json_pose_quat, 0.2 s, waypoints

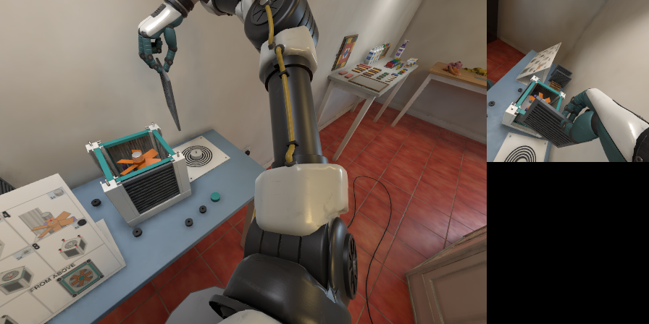R 497 -478 415, 3 3 -100, 52 85 4, 2, tips 17 41 122, 22 58 123, 4 57 121, -10 40 66, -22 39 60. Base. Head -64 42. Camera 76 -81 610, 26 -66 -70, -89 -44 9
{"arm": {"position": [0.497, -0.478, 0.415], "rotation": [0.008, 0.269, 0.963, 0.018], "gripper": 0.002, "thumb": [0.017, 0.041, 0.122], "index": [0.022, 0.058, 0.123], "middle": [0.004, 0.057, 0.121], "ring": [-0.010, 0.040, 0.066], "little": [-0.022, 0.039, 0.060]}, "base": [0.000, 0.000, 0.000], "head": [-1.115, 0.734]}

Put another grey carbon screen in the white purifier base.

{"arm": {"position": [0.495, -0.465, 0.405], "rotation": [0.010, 0.227, 0.973, 0.028], "gripper": 0.001, "thumb": [0.018, 0.056, 0.115], "index": [0.021, 0.050, 0.120], "middle": [0.004, 0.051, 0.119], "little": [-0.021, 0.039, 0.059]}, "head": [-1.113, 0.733]}
